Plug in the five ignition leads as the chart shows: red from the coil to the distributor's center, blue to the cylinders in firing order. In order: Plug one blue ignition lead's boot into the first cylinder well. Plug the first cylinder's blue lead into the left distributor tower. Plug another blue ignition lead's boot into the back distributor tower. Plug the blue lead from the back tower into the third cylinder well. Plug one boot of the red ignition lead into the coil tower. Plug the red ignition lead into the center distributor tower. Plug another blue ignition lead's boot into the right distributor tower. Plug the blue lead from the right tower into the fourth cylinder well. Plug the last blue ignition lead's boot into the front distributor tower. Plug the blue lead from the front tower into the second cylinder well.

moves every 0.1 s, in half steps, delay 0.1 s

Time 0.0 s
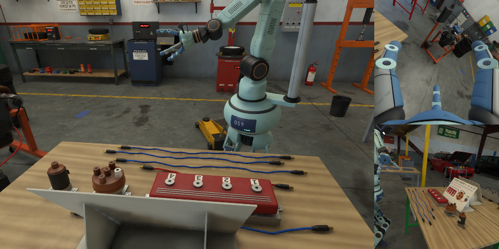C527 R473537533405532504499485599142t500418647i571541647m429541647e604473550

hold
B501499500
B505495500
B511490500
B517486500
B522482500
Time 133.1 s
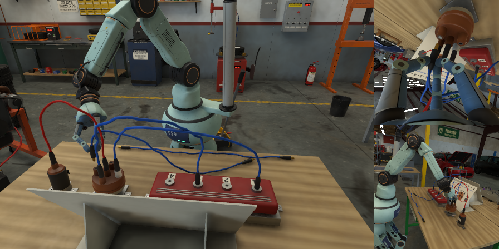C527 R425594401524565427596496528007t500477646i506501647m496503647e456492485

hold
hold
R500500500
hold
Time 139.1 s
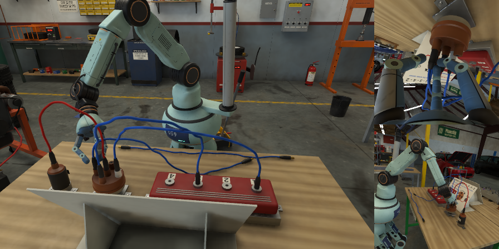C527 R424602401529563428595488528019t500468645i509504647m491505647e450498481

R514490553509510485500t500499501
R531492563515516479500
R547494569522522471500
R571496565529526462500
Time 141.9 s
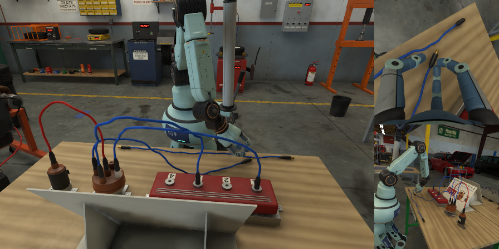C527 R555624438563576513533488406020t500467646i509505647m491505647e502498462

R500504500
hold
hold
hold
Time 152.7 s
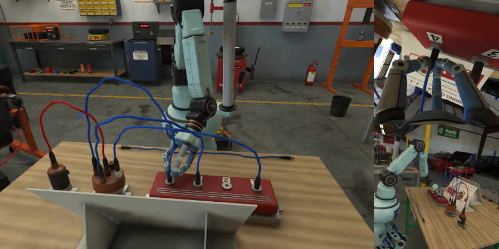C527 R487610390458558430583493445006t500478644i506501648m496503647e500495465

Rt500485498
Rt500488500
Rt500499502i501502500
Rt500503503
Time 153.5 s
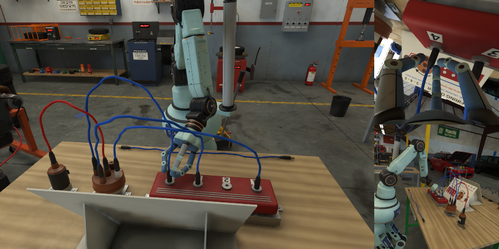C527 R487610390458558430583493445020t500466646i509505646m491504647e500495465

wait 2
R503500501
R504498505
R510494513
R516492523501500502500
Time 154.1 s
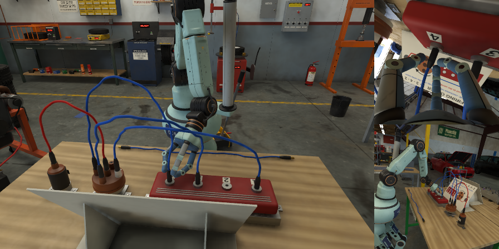C527 R487609391458558430583493445020t500466647i509505646m491504647e501494465

R515492535505496507500
R509490546511492515500
R496490556519488524500
R481492562529484533500
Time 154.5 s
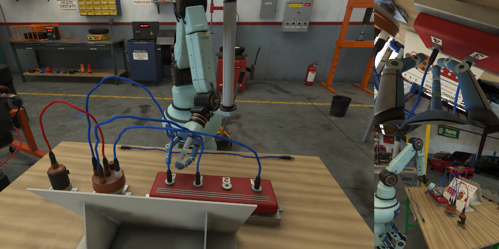C527 R490607399456558431585503448020t500466647i509505646m491504647e502491469

R465494565540478542500
R451496564546472548500
R443500561553472547500
R441500560556472546500
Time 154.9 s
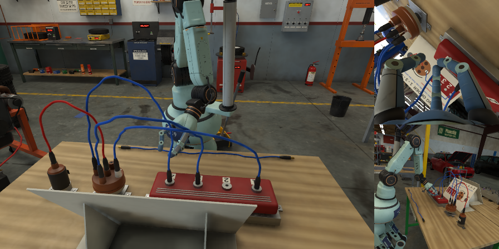C527 R481607414448563442585544471020t500466647i509505646m491504647e500487475

R441498555557470543500
R440498554558470540500
R439498552559470536500
R439500552561472531500
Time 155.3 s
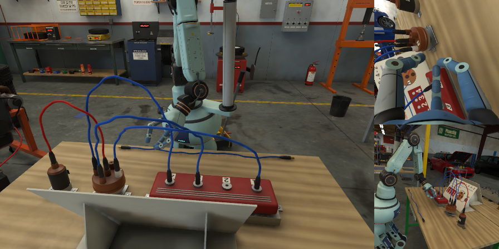C527 R468607427439567458569571514020t500466647i509505646m491504647e496484480

R438502553564472527500
R437504555564474523500
R436508560566474518500
R436512564568474512500
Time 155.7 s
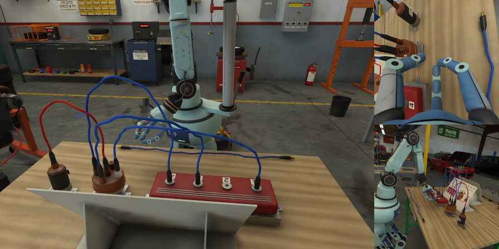C527 R454607439433571479549564559020t500466647i509505646m491504647e491483483

R438516570570476505500
R439520571570476501500
R443528570566478496500
R450534562557482491500
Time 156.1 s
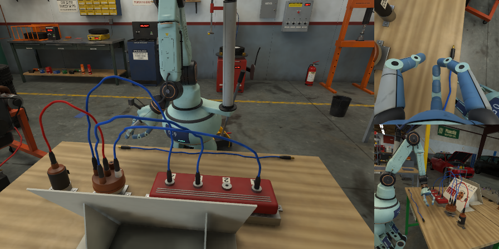C527 R441612456433574504533525591020t500466647i509505646m491504647e485484482

R459538552547484489500
R468542542537488489500
R479540533523494492500
R487534521512496497500
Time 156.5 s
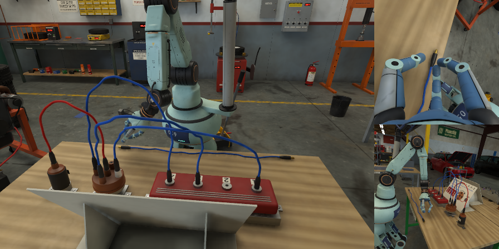C527 R433620467438575522524492597020t500466647i509505646m491504647e477489475

R494526511
R498520505502500499500
hold
hold
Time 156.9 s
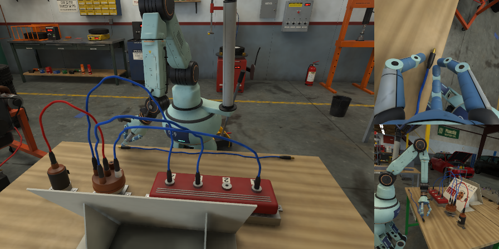C527 R431626469438575524523488596020t500466647i509505646m491504647e474494470

hold
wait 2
R502508504499504498500
R501516506499508498500
R499524509499510498500
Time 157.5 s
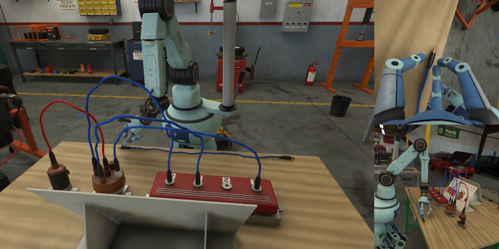C527 R432626469439575525524488596020t500466647i509505646m491504647e473494470

R502530510499510498500
R502532510
R501526506499504498500
R502516504
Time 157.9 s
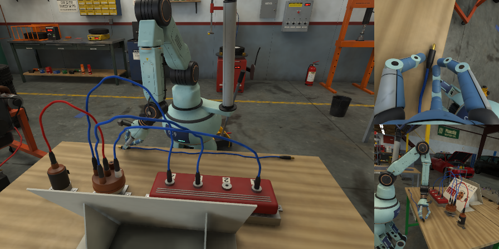C527 R432632471441576528530488595020t500466647i509505646m491504647e471499465

R501510502500500500500
hold
hold
Rt500501500m500501500
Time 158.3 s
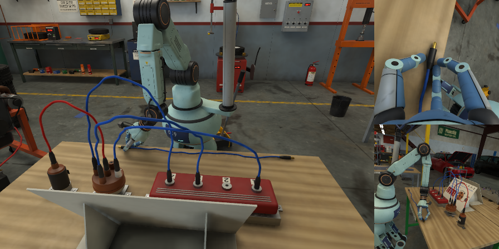C527 R432634472441576528531489594020t500466646i509505646m492505647e470501463

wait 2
Rt500504500i496498500m504497500
hold
R501506502t500504500i496498500m504497500
R501508502t500504500
R501510502t500504500i496499499
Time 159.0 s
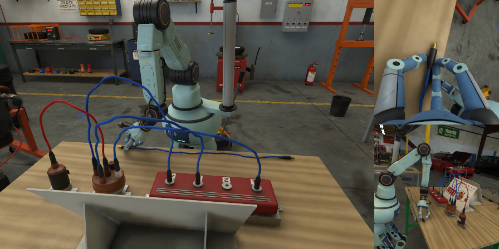C527 R432634472441576528531489594015t500469646i507503647m494503647e470501463

Rt500504500
Rt500504500
Rt500504500
Rt500505500
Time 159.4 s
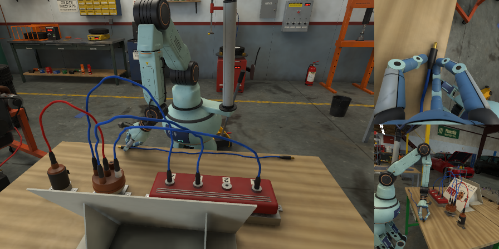C527 R432634471441576527531490594013t500470646i507503648m494503648e470501463

Rt500504499i492497496m507496496
Rt500512496i482491489m517490489
Rt500520492i474486480m525486480
R500508504t500520491i471486477m528486477
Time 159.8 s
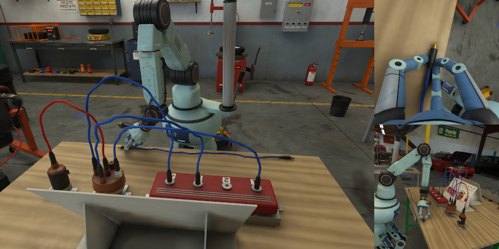C527 R432635471441576527531490595010t500473646i506501647m495501647e470501463

Rt500519492
R500504504
R499496503
R499486503
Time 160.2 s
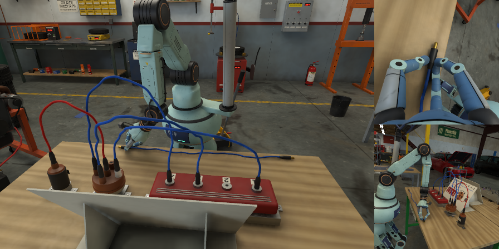C527 R432635471441576528531490594008t500475645i505499647m496501646e470502463

R500474500t500514494i477490483m522489483
R500468500t500512496i479492486m520490486
R500468500
R498474501
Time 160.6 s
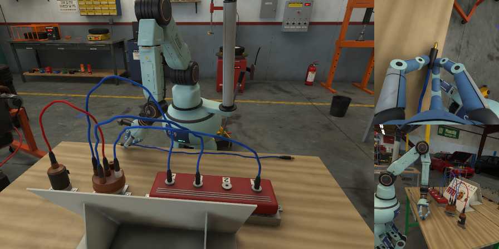C527 R432630472442576528531489594008t500475645i505499647m495501647e471497467

R500482500m521490485
R500492500
R500498500
hold
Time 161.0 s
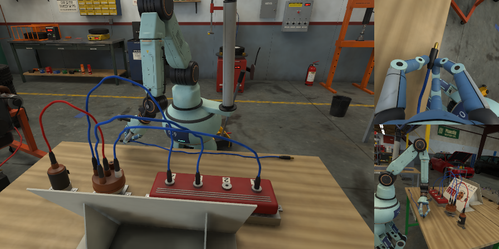C527 R432626472442576529531488594008t500475646i505499647m495501647e473494471

hold
hold
R500496500
R500490500
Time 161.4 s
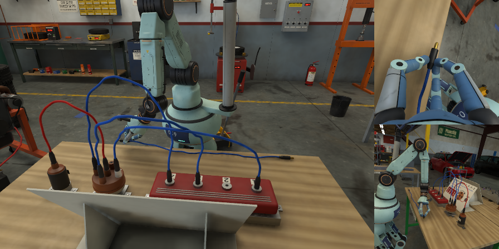C527 R432626472442576529531488594008t500475646i505499647m495501647e473494471

R500478500498500501500
R498466496496502500500
R499452487484506498500
R497442477469510498500
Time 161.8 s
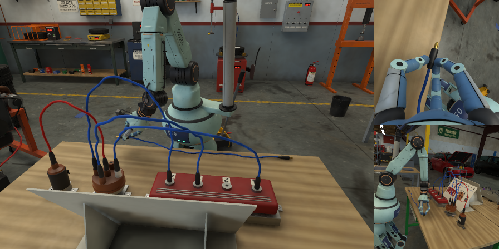C527 R432620471443577527532491594008t500475646i505499647m495501647e474490475

R494434466452514494500
R493432453438520492500
R493438442429524487500
R493448438426526479500
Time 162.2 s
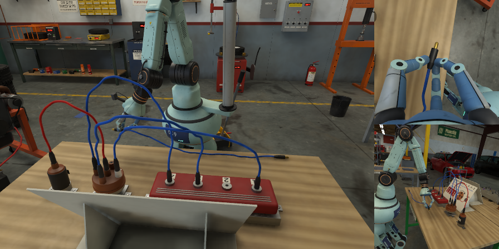C527 R431606462448585501544526586008t500475646i505499647m495501647e481479496

R496462445438524476500t500515494i477490483m523489483
R502472454448520474500t500517492i474489480m525487480
R505478455453518470500t500519491i472488477m528486477
R509482449453520461500i472487477
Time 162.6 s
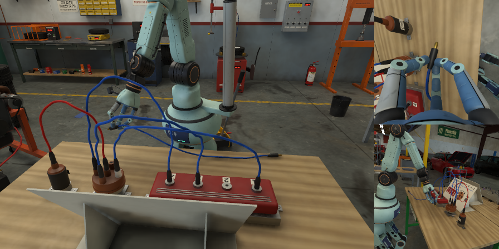C527 R431599450461587469563550560007t500475645i505500647m495501647e485475508

R507482439454520454500t500517492i473488479m527486479
R503482431459516450500
R502482428461512445500t500518492i472487477m528485477
R499478426467510442500
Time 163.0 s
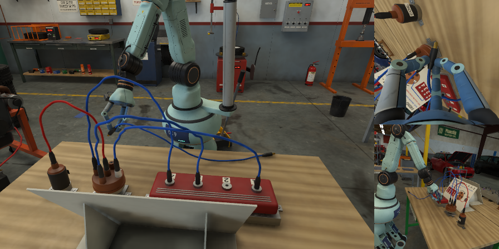C527 R432595435484582445585540534007t500476645i505500647m496501647e482475507

R497480427471506443500
R499486431478502448500
R500494435483498455500
R504506444488496466500
